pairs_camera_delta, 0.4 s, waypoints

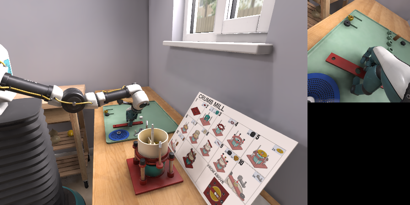R -155 131 990, -21 93 29, -31 -35 88, 25, tips 16 19 106, 16 75 107, 6 43 75, -10 40 66, -22 39 60. Base. Camera 490, 1 -93 -36

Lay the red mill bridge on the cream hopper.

position x=+0 y=+11 z=+4 rotation rx=+0.0 ry=+0.1 rz=-0.2 thumb thumb_x=+0 thumb_y=+0 thumb_z=+0 index index_x=+0 index_y=+0 index_z=+1 middle middle_x=+0 middle_y=+0 middle_z=+0 ring ring_x=+0 ring_y=+0 ring_z=+0 little little_x=+0 little_y=+0 little_z=+0 | base forward=+0 left=+0 turn_left=+0.0
